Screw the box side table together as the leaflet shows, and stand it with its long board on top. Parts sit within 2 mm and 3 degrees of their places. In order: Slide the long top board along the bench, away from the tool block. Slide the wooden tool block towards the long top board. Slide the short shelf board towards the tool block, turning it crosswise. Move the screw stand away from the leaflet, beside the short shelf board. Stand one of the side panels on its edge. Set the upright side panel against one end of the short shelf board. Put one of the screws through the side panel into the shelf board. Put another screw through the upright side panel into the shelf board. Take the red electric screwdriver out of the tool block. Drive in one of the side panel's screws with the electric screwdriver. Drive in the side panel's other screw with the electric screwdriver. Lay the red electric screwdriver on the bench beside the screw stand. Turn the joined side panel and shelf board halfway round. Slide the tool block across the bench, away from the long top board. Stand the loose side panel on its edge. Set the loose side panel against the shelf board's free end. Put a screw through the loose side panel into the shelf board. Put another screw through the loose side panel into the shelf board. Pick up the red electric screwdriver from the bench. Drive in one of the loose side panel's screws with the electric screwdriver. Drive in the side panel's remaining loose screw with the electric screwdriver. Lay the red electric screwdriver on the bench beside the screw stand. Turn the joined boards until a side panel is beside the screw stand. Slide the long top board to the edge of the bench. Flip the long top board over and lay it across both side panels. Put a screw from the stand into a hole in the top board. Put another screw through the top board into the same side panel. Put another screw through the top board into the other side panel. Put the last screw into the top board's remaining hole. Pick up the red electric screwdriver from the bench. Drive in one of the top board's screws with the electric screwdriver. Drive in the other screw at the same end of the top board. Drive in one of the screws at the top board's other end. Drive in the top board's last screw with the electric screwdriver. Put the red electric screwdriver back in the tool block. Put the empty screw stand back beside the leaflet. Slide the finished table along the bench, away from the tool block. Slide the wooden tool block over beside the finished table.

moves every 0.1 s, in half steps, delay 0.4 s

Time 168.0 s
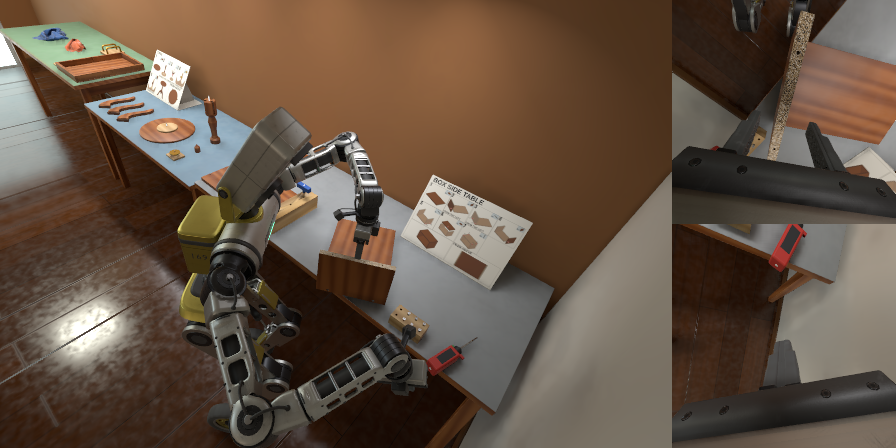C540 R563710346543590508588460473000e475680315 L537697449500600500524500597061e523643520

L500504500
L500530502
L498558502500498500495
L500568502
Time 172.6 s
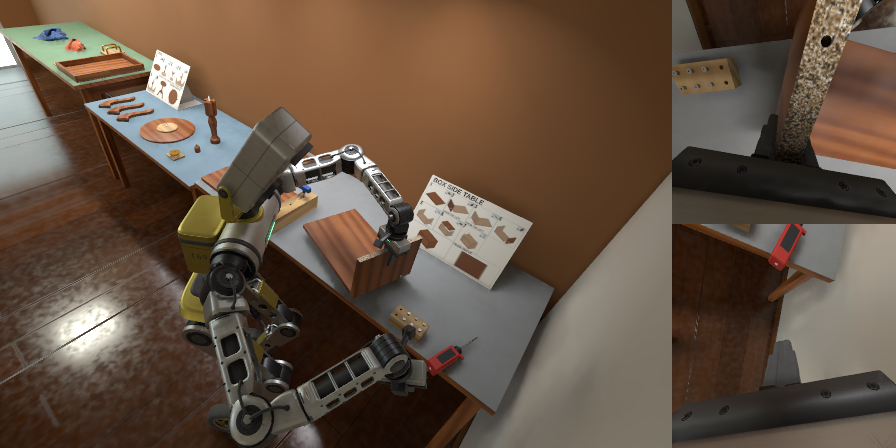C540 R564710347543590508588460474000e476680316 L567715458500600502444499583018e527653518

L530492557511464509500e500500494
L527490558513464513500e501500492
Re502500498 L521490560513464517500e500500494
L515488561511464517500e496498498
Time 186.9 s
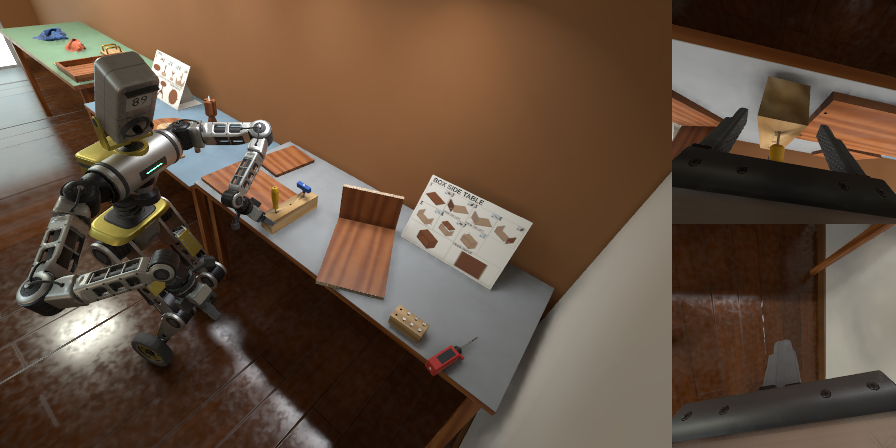C540 R435710391544590497579460453000e343680382 L449740531544577547427500568092e442662565

hold
hold
L498500498500500500488
L500500500
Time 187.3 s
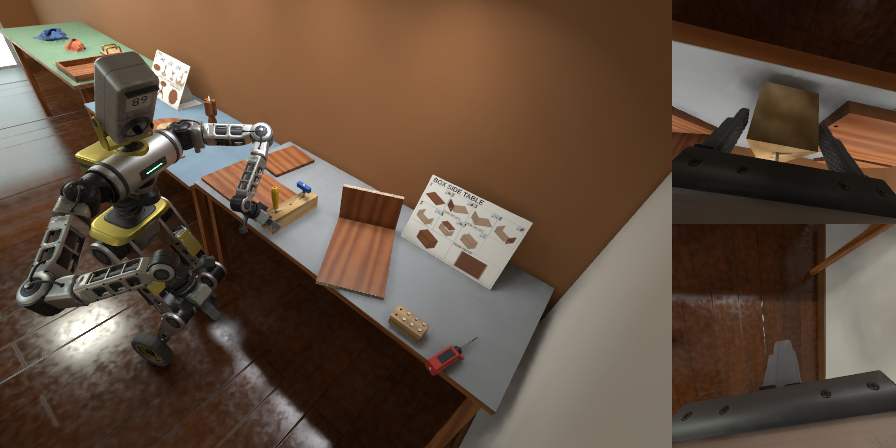C540 R435710391544590497579460453000e343680382 L454749536544577547427500568089e442666569

L500500500
hold
L500500500500500500460
L500500500500500500460
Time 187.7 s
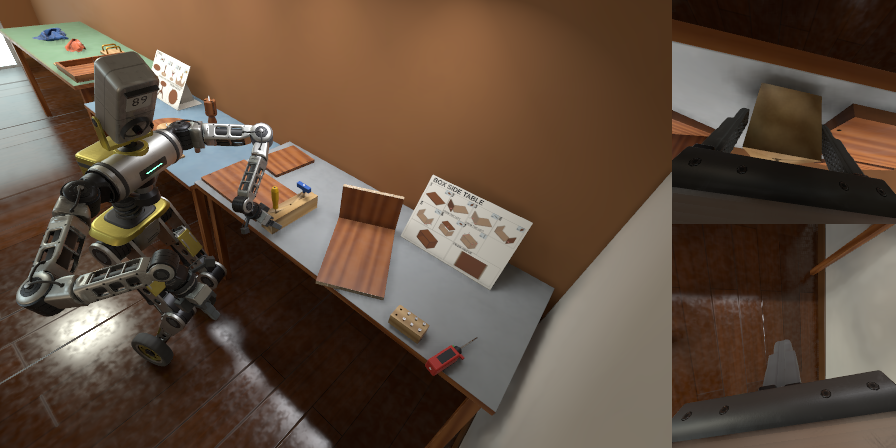C540 R435710391544590497579460453000e343680382 L455749536544577547427500568077e442666569

L500500500500500500490
L500500500500500500490
L500500500500500500490
hold
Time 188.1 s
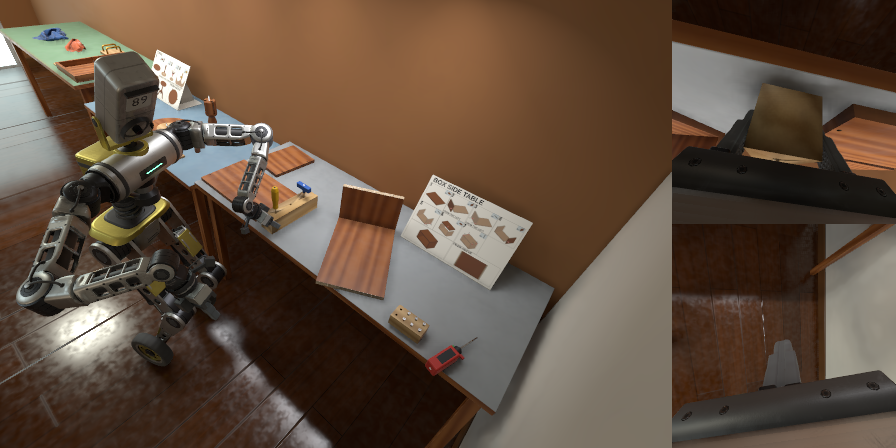C540 R435710391544590497579460453000e343680382 L455749536544577547427500568070e442666569

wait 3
L500500498
hold
hold
L508500505
L517500511
L532500523
L544500532e493502534
L551500538e490510545
L555500541
L557500543
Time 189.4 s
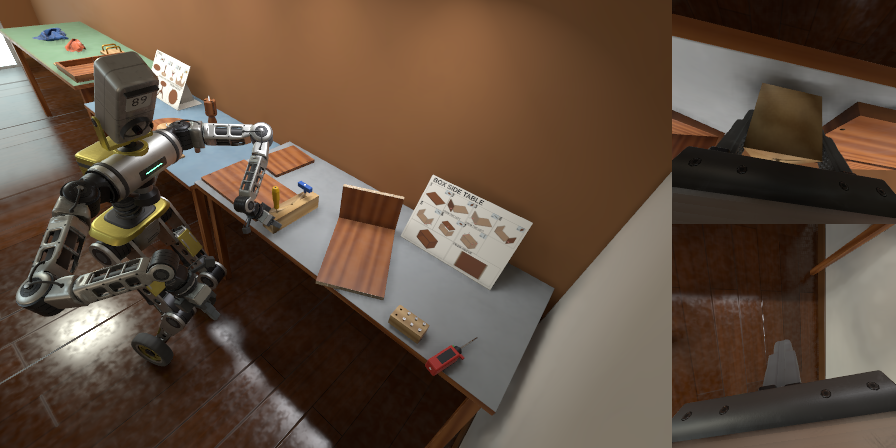C540 R435710391544590497579460453000e343680382 L458749538544577547427500568070e442665571

Re500498500 L557500543e487510541
L555500543e487512537
L555500543e490504527
L557500543e490500523
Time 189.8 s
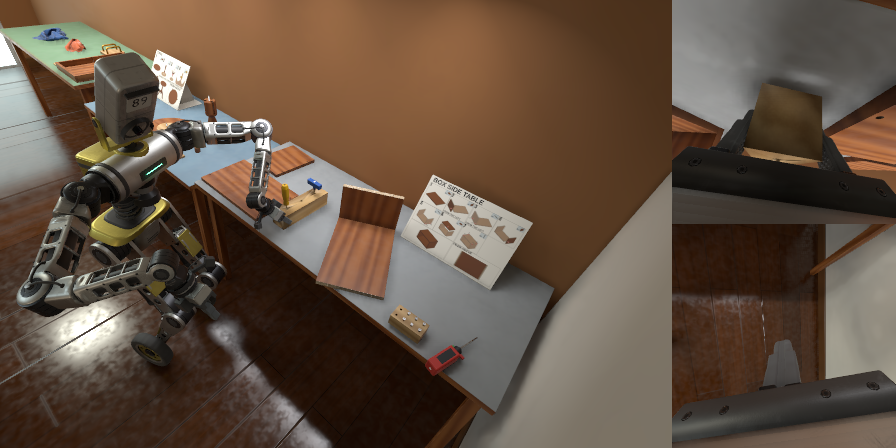C540 R435710391544590497579460453000e343680382 L469749547544577547427500568070e440666580

L557500543
L555500543
L555500541
L557500541
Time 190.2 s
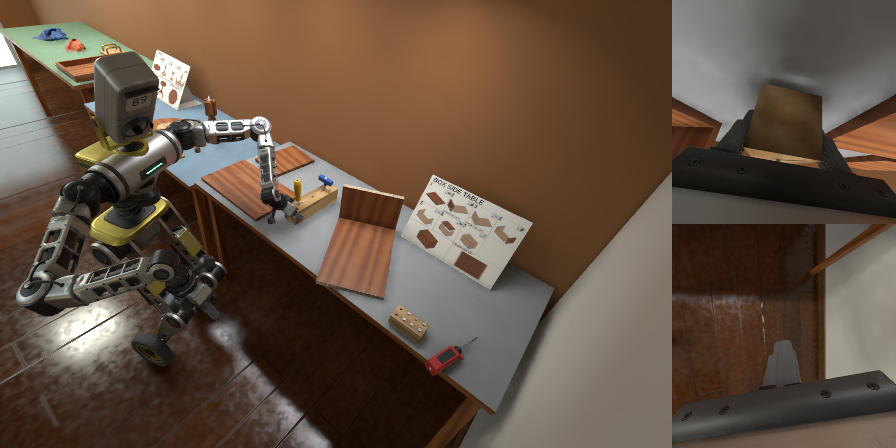C540 R435710391544590497579460453000e343680382 L481749555544577547427500568070e437667587

L557500541
L555500541
L553500540
L547500536
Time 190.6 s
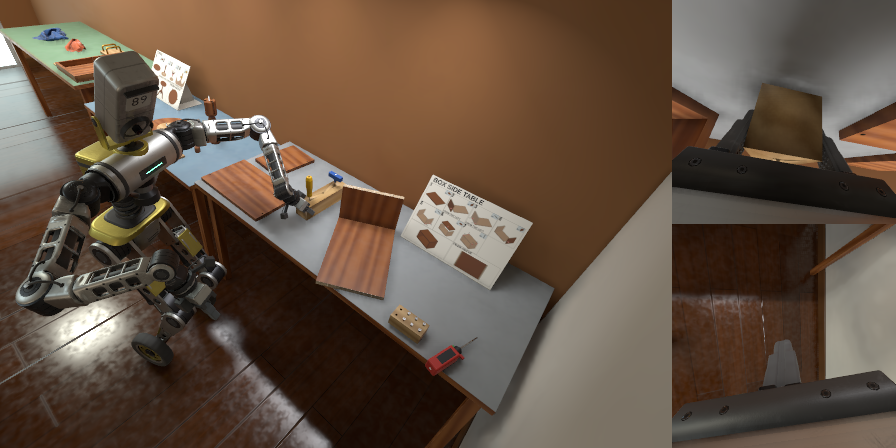C540 R435710391544590497579460453000e343679382 L493749564544577547427500568070e436668589

L540500529
L530500521
L521500514
L509500507
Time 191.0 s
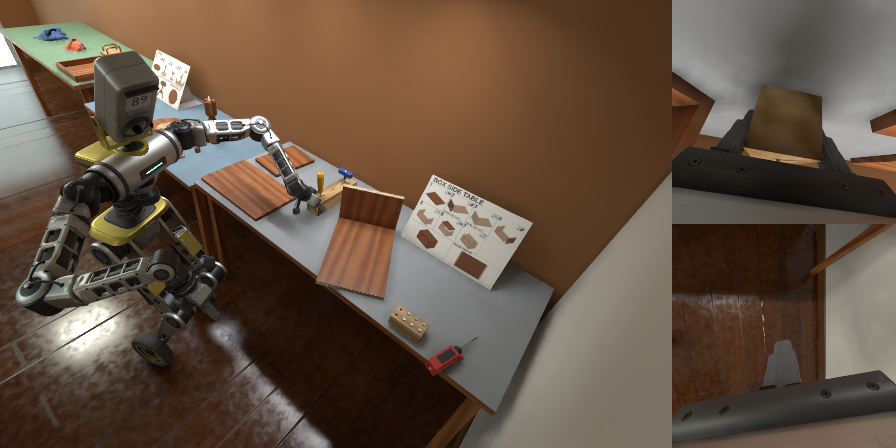C540 R435710391544590497579460453000e343679382 L504749573543577547427500568070e436669589

L504500504500500498522
hold
hold
hold
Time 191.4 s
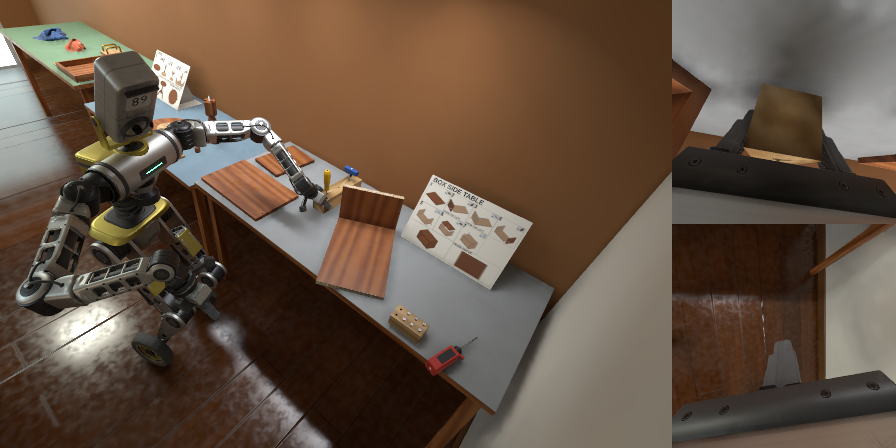C540 R435710391544590497579460453000e343679382 L509749576543577547426500568070e436670588

L498500498
hold
hold
hold
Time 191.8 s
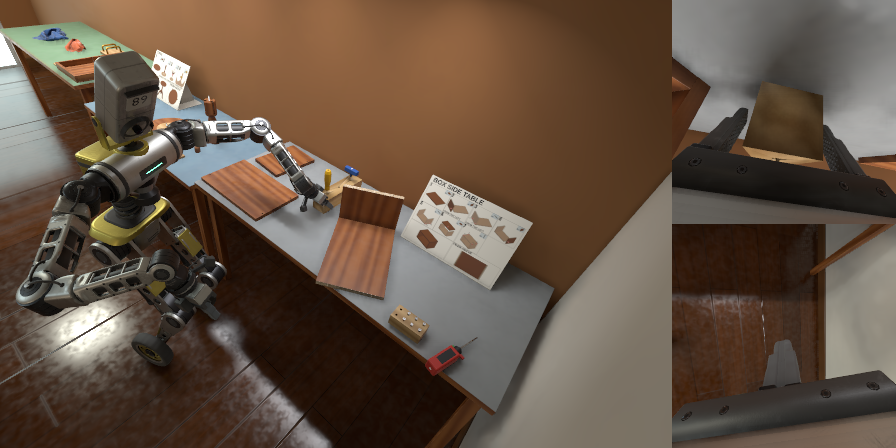C540 R435710391544590497579460453000e343679382 L509749576544577547426500568092e436670588

R513514543 L495488494
R525526584 L487476485
R530532605 L478460474
R528532603 L471450468
R528532603 L467442463
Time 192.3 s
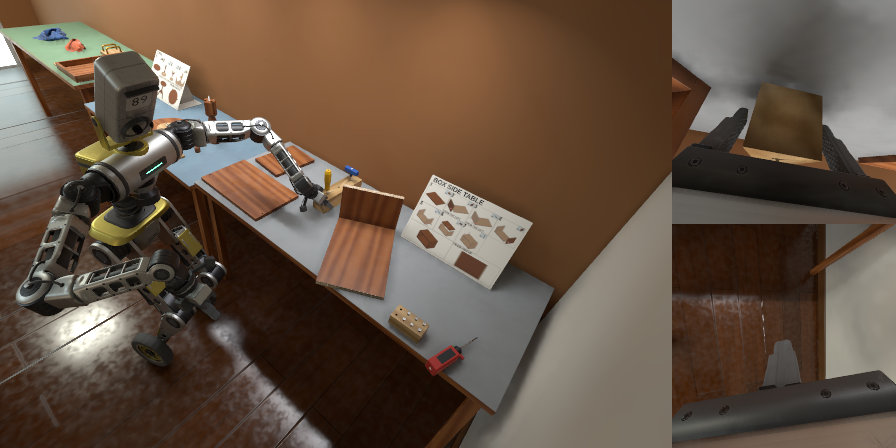C540 R435710391544590497579460453000e343679382 L509749576544576547426500568092e436670588

R530532603 L465450461500504502505
R530530603 L460472447494524505500e491474515
R528530603 L453494434489546509504
R528530603 L448506428485556511500
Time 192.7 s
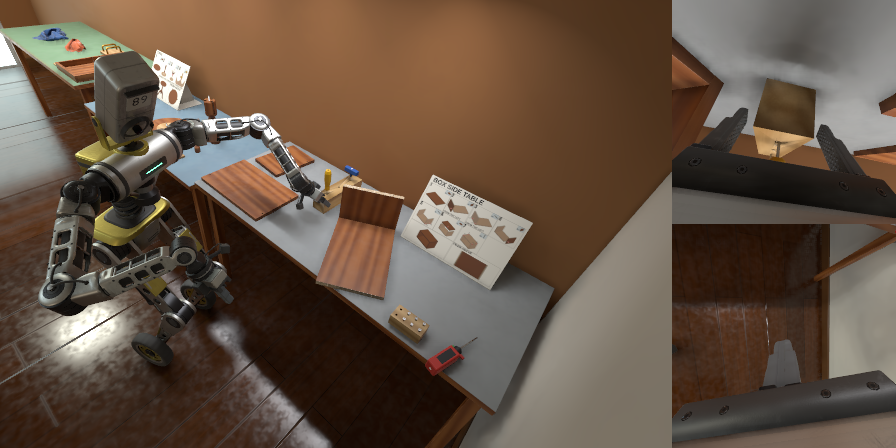C540 R442717413544590497579460453000e356686387 L504740570544576547427501568092e435664591

R530530603 L448510426485558511504
R530532601 L446510423485558511500
R528532601 L444510423485558511504
R528530601 L442510425485558511500
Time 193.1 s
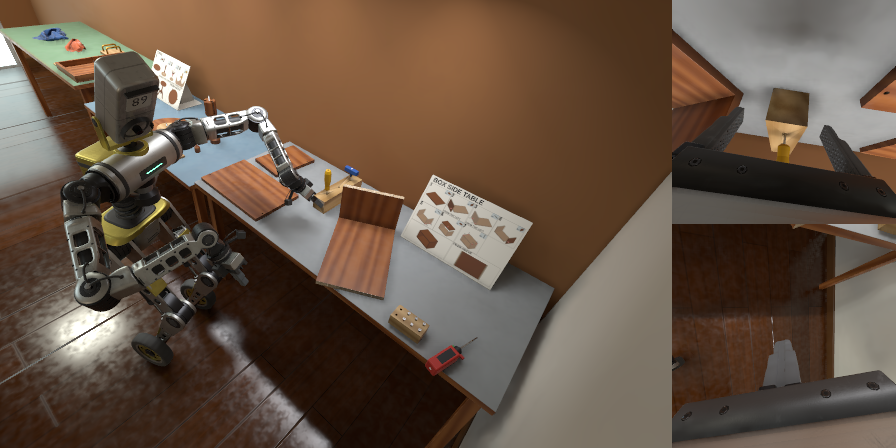C540 R448723435544590497579460453000e370691396 L494735558550581532444502583101e432660597

R526528594 L442510425485558513500
R517518560 L440508425483558513500e493496507
R506506521 L440508425483558511500
L438506425485558511500
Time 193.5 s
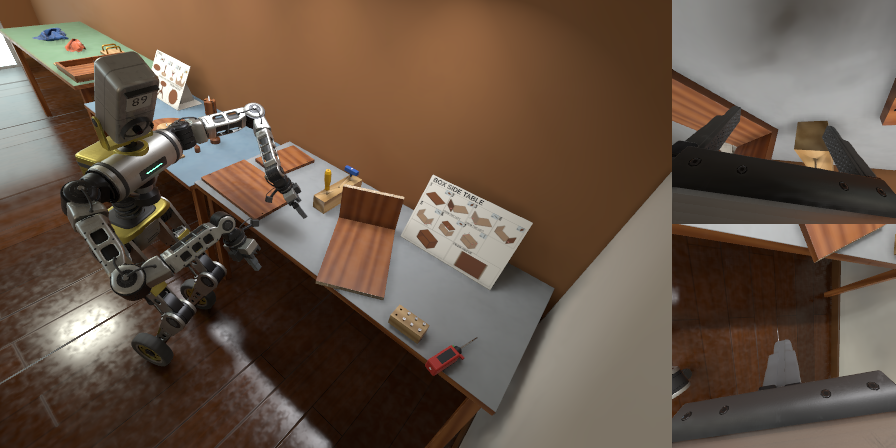C540 R454729454543590497579460453000e380694406 L484736544551586505478508597109e429661601

L441506431487554511500
R500500500 L463504457491534507500
L487502485496512502500
hold
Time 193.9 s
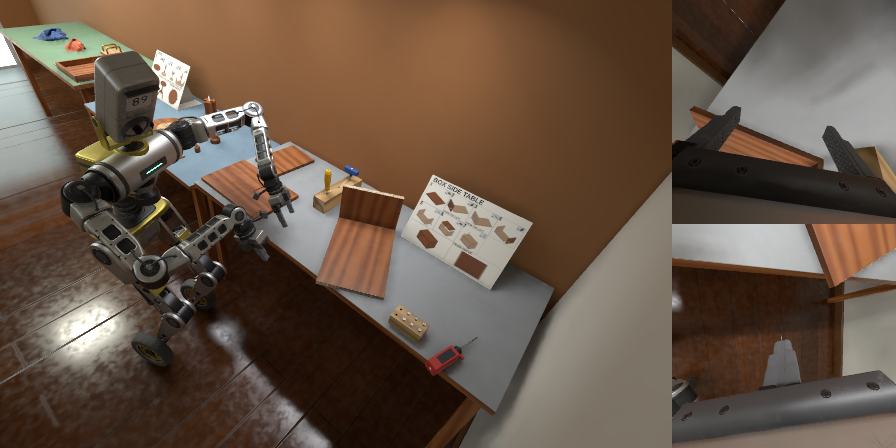C540 R458733467544590497579460453000e387696416 L469739526537589471525520595109e427661603

hold
hold
hold
B501500502
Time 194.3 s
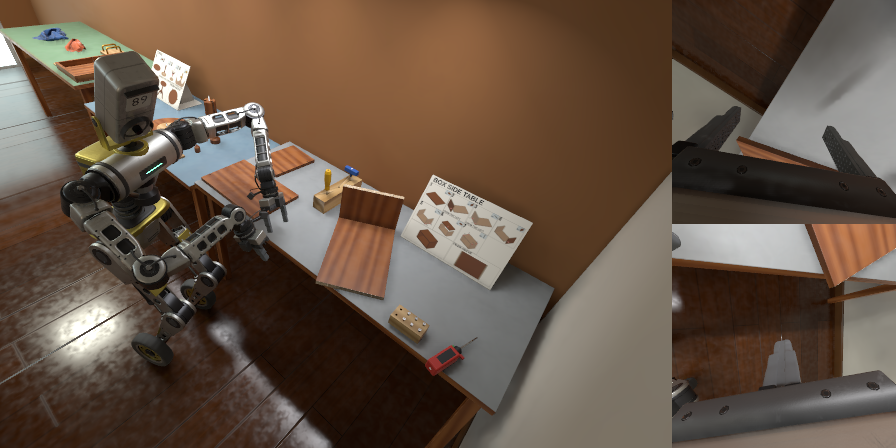C540 R458733467544590497579460453000e387696416 L463739518526588460543526587109e428661602

B502500507
B504500515
B506500524
R500500502 L500500502 B508500533
B510500541
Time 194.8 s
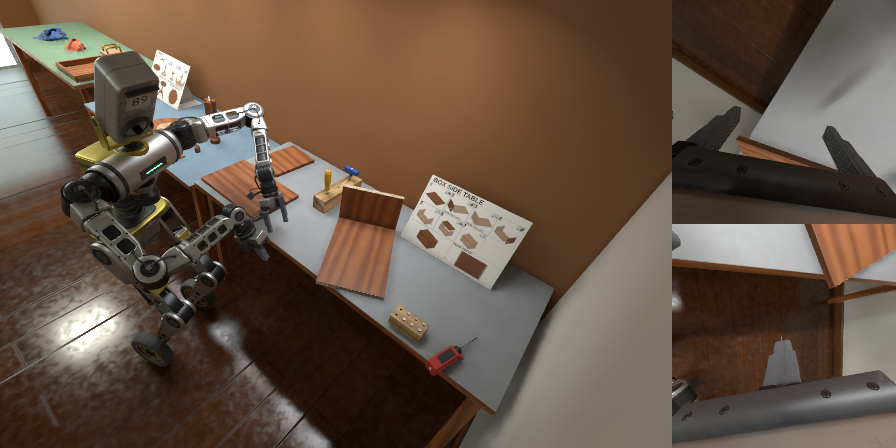C540 R458733468544590497579460454000e387696416 L463739519527588460542526587109e428661603

B512501548
R502500502 B513501554
B515501561
B516501566
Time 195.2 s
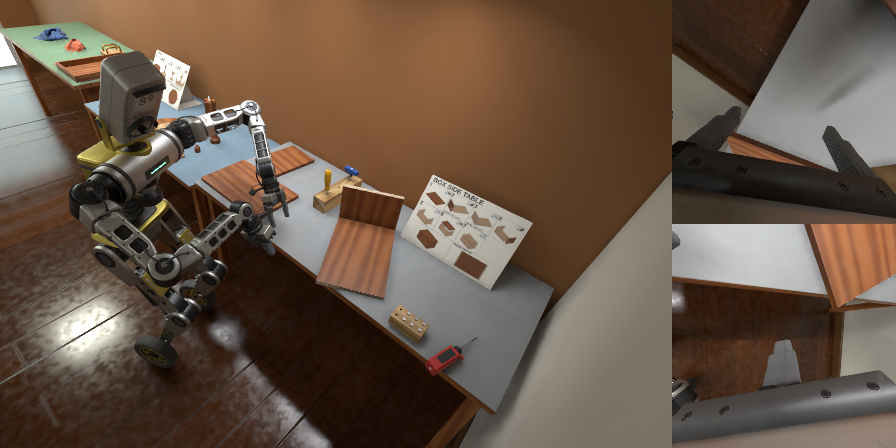C540 R465733479544590501583460462000e399696420 L465739530530588463533526591109e422661610

L500500502 B517501571
B518501575
B519501579
B520502581
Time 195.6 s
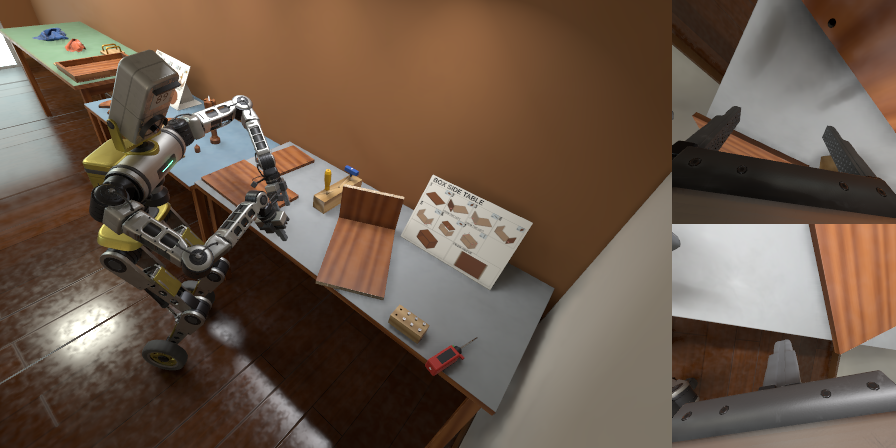C540 R475733501543590509589460477000e421696431 L466739551536588469517526595109e409661622

B521502583
B521502584
B520501584
B520501583
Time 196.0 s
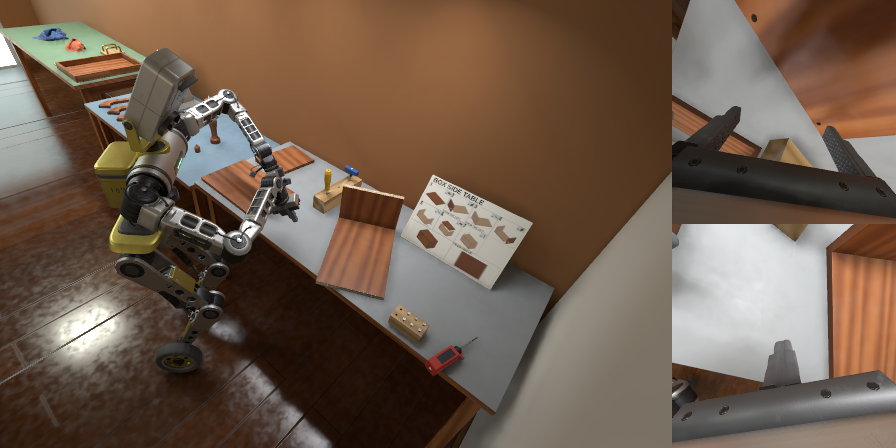C540 R481733531540590519592460498000e444696451 L461739577542588478494526596109e389661634

B520501581
B519502578
B518502575
B517501571
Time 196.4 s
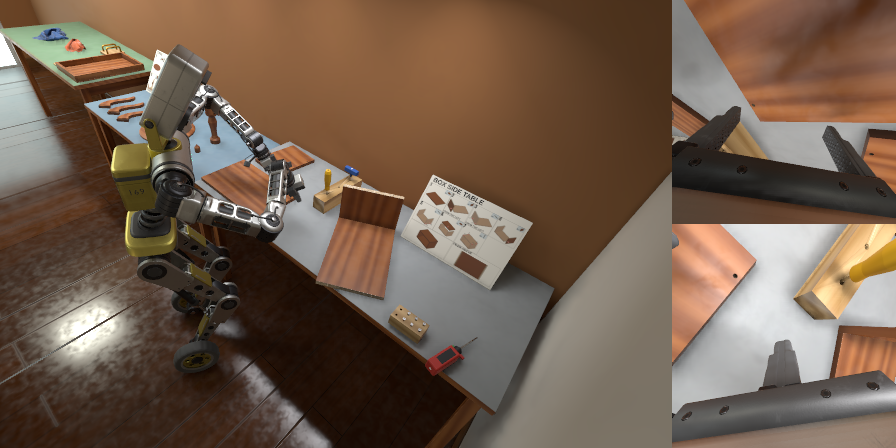C540 R480733564534590528589460521000e465696478 L449739604547588490471527592109e365661641

B516501566
B515501560
B513501554
B511500547
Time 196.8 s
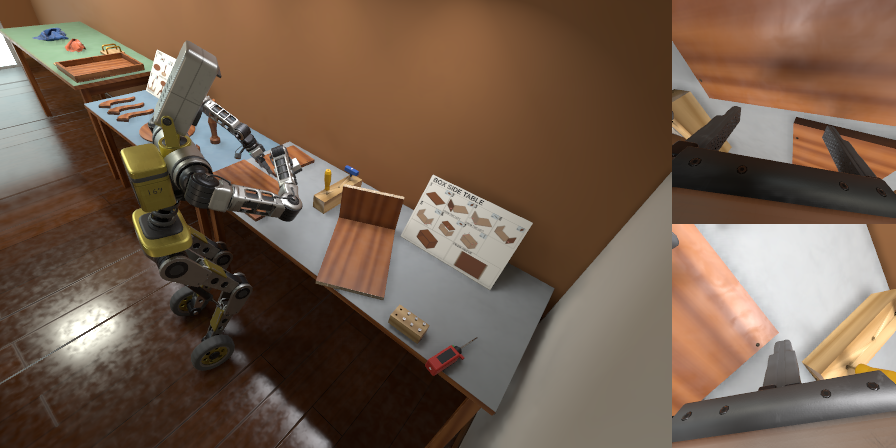C540 R472733593527590535582460541000e476696505 L432739625548588500451527583109e343661642

L502500498 B509500540
B508500532
R500500498 B506500524
B504500515
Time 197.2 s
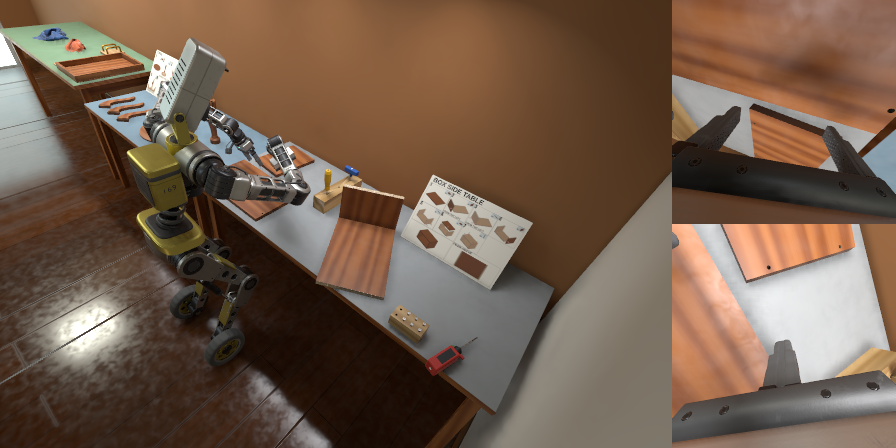C540 R462733613520590539574460554000e481696527 L418739638547588508438527574109e326661639

R502500498 L502500500 B502500507
L502500500
hold
hold
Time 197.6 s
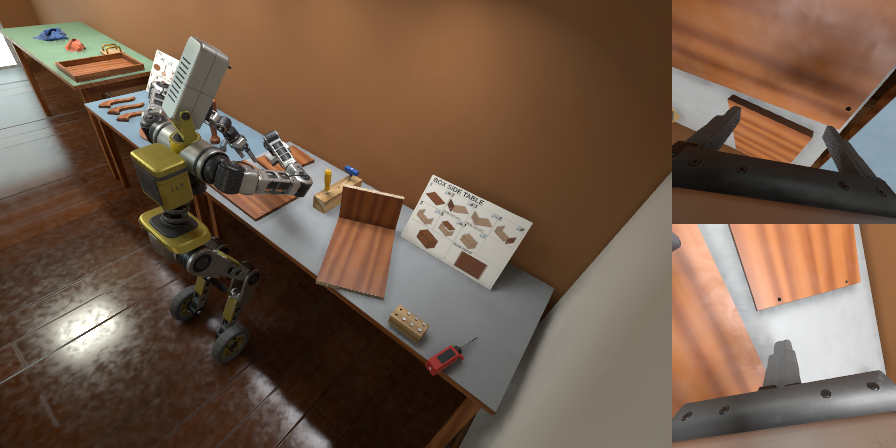C540 R457733621517590540570460559000e482696537 L411739642546588512432527569109e320661637

hold
R516512525500502500500 L528500530
R530526551 L555500563500502500500
R537532561500502500500 L568500576500504500500
R535530561500504500500 L566500576
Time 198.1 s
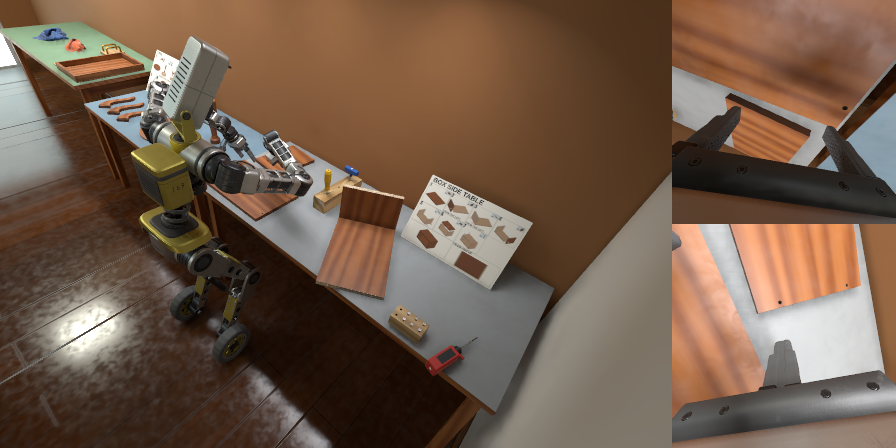C540 R457733621517590540570460559000e482696537 L411739643546588512432526568109e320661637

R535530561 L564498573500502500500
R533530557500502500500 L564500575500502500500
R521518534502502498500 L566500576500502500500
R507504513 L560500571500502500500
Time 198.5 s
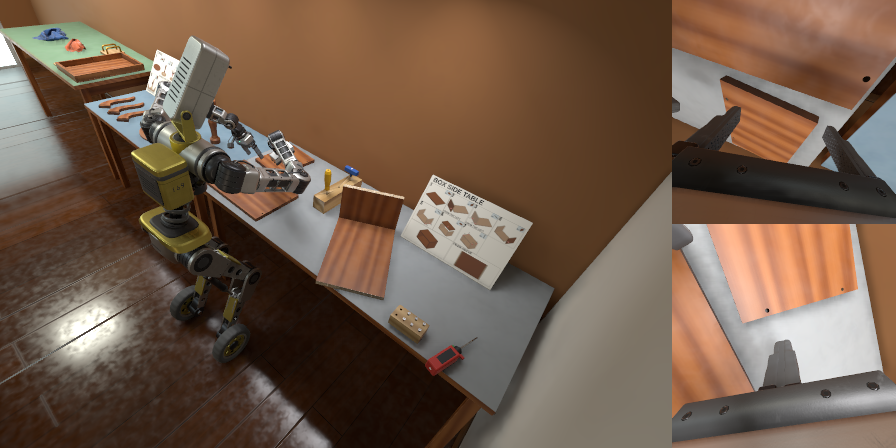C540 R463738631518590540571460558000e478695543 L422739655546588511433527569109e333662640

L537498543
R500500500500500500500
R498500500 L500500504
hold
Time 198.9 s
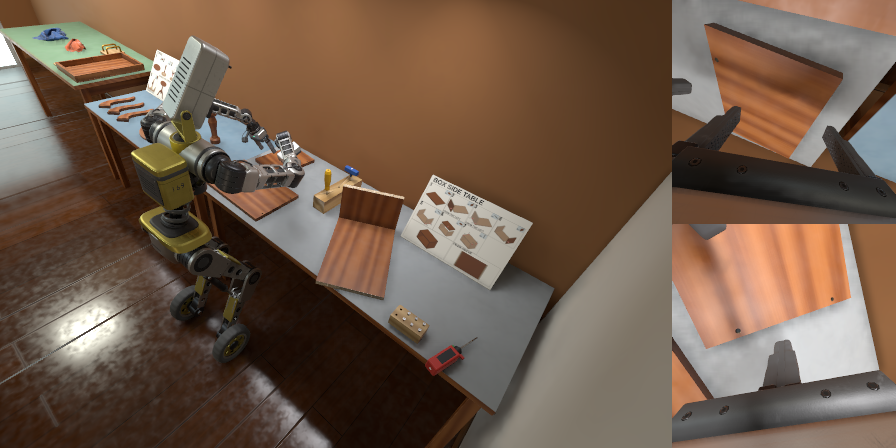C540 R469743640519590540572460557000e473694548 L436739671546588509434527570109e349668640

hold
hold
hold
L498498500
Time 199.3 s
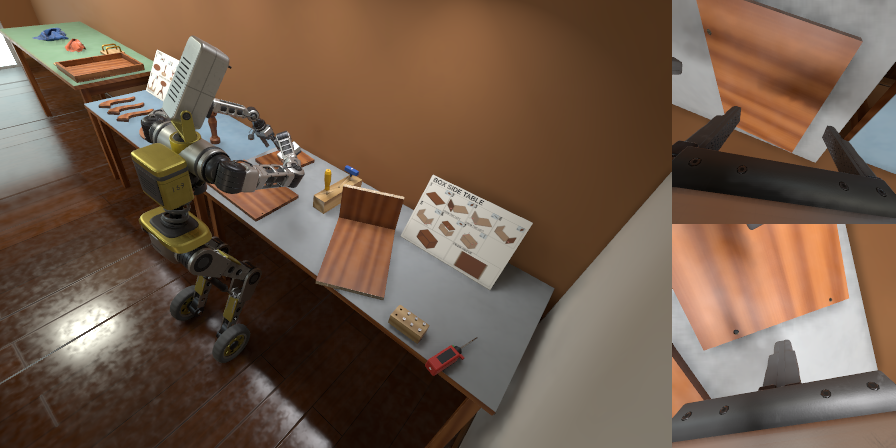C540 R469743640519590540572460556000e473694548 L439739674546588509435527571109e352669640

hold
hold
hold
R500522504 L500522500
R498544506 L502544498
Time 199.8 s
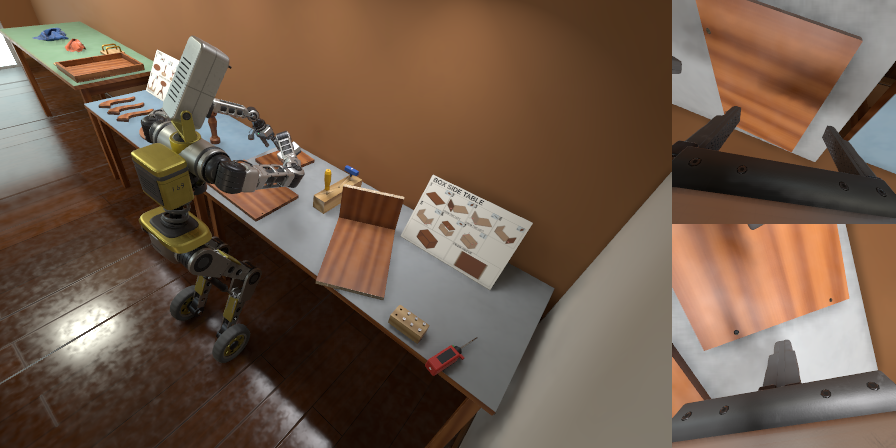C540 R469743640519590540572460556000e473694548 L439739674546588510434527571109e351668640

R496550506 L504552496e518522497
R496540506 L506540495
R494528505 L507526493
R491516509 L507518491
R491506511 L511508489
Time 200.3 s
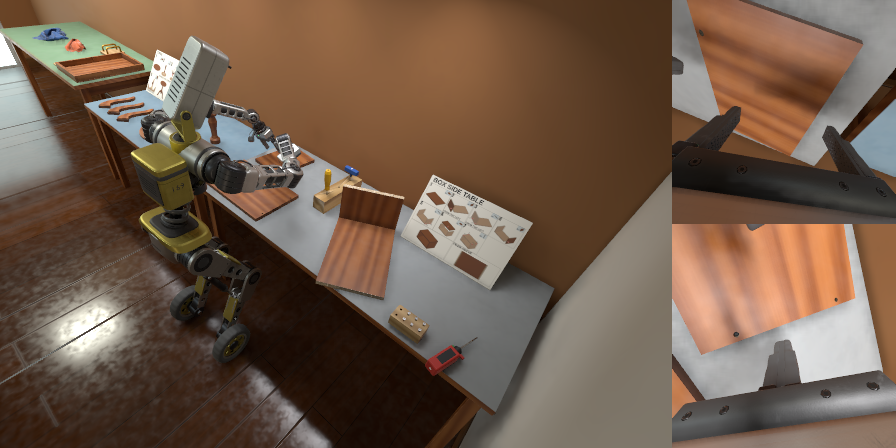C540 R468749641519590540572460556000e471697549 L439745674546588509434527571109e353672640

R491502511 L513502487
R493498507 L511498487
R494498505 L511496487
R492496505504498504500 L511490489500502498500
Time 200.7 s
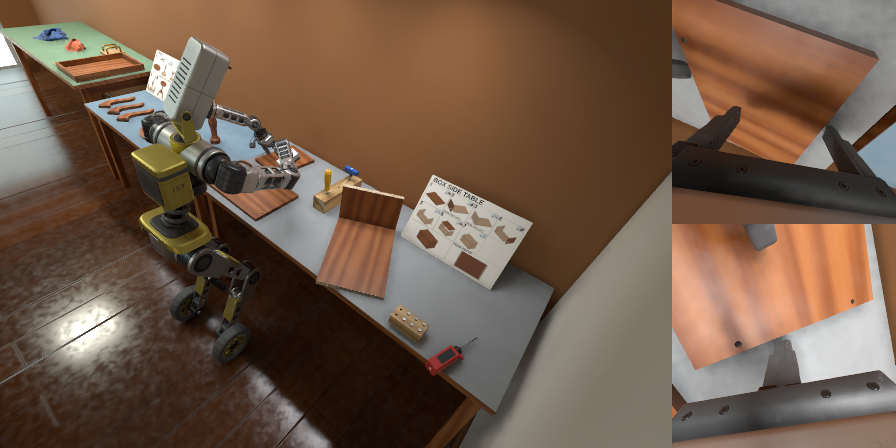C540 R467754643519590540572460556000e468698550 L441750673546588510434527571109e355674639

R492496505505498506500 L513480489500502498500
R492496503509498509500 L513468489500502500500
R492496503511498511500 L513458485502502500500
R494496502515498513500 L517448483504502502500
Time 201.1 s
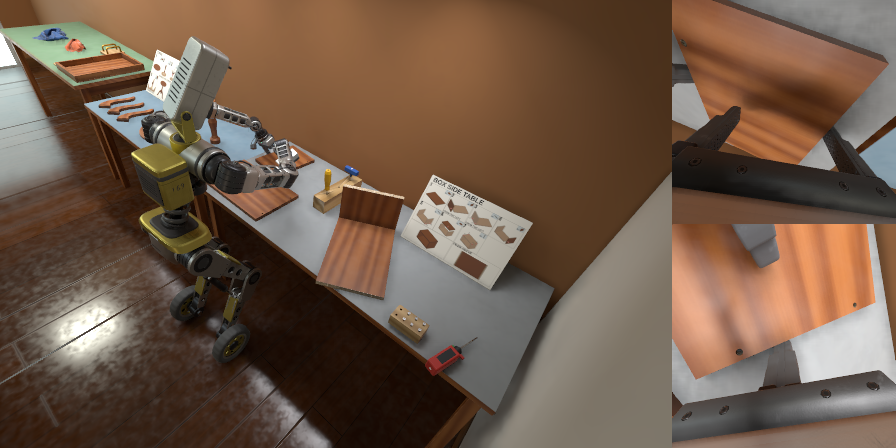C540 R467755643520590539572460556000e467698551 L441751672545589511434525570110e356673639

R494494502517498515500 L520442480504502502500
R496492502519498516500 L524438476504502502500
R496492502519498516500 L524438472504502502500
R496492502519498518500 L529440468504502502500
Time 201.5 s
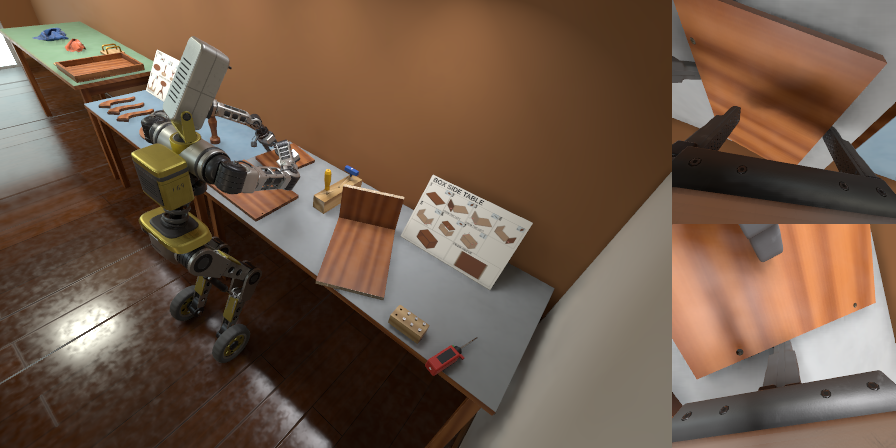C540 R467755643515589543574461554000e470700547 L442744671543589513434522571110e356667639

R496492502519498518500 L531442464504500504500
R494492502519498518500 L535446461504500504500e529456486
R494492502521500518500 L539450459504502502500
R494492503521500516500 L542454455502502502500
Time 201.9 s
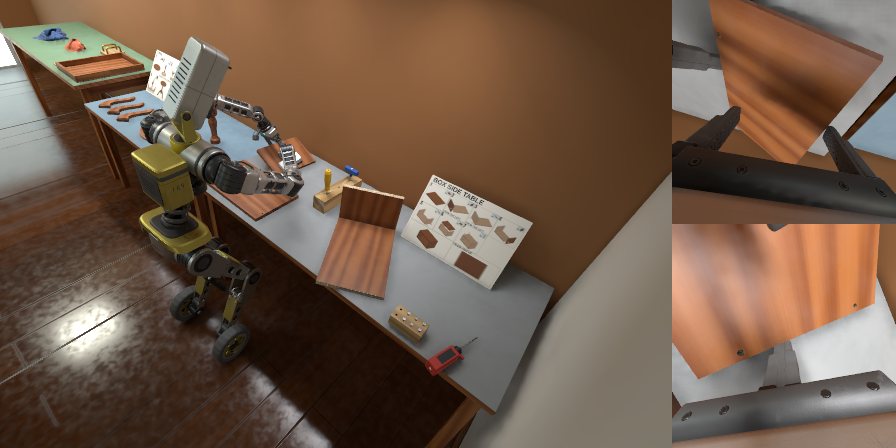C540 R468755642507584553578462550000e475704541 L446732667540590517433516572110e358659638

R492492505519498516500 L542460451502502502500
R491492507519498518500 L547466446502502502500
R500496502517500515500 L542468455504500504500
R502498498515500513500 L540470457506500504500
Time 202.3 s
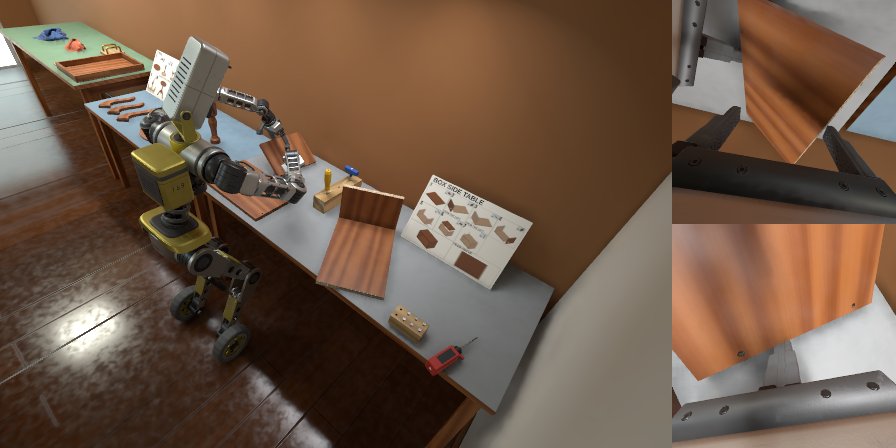C540 R469755641498577563582466545000e477707534 L452721661536591522432510573110e364651635

R500500498513500513500 L540476457506500504500
R502500498509500509500 L540482457506500504500
R504500496 L542488457505500506500
R504498496 L539492459
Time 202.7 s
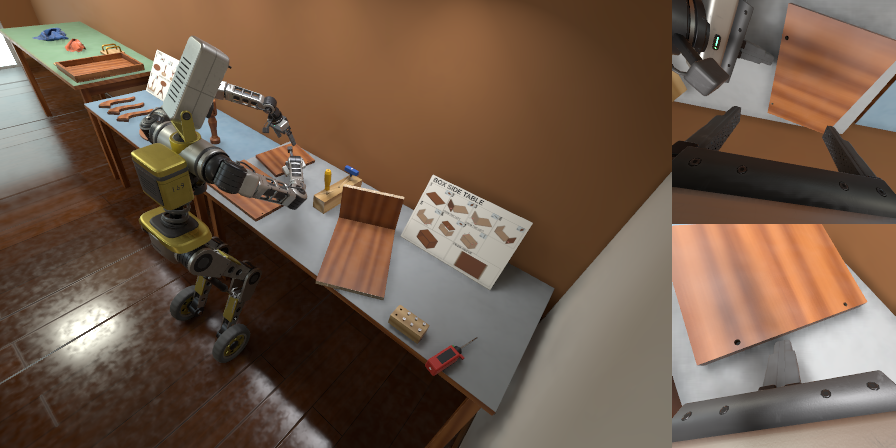C540 R468754642490569572585469542000e477709531 L460714652534591524432506573109e371647632

R504500496 L537496459504500504500
R502500496 L533500465506500504500
R502500496 L529502470
L515502483502500502500
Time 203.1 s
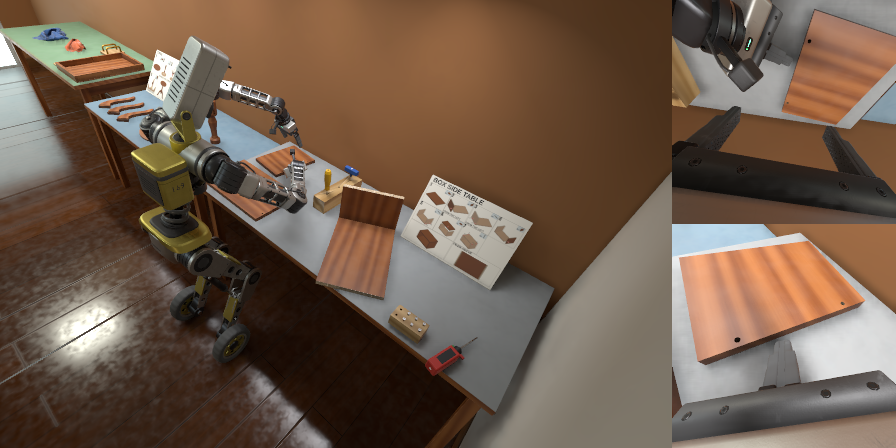C540 R468753641486563576587472540000e478711528 L469710642530591528432499573109e383645624

R502498498 L504498494
R509490493 L500488500
R515478483 L500476502
R522462476 L500474500
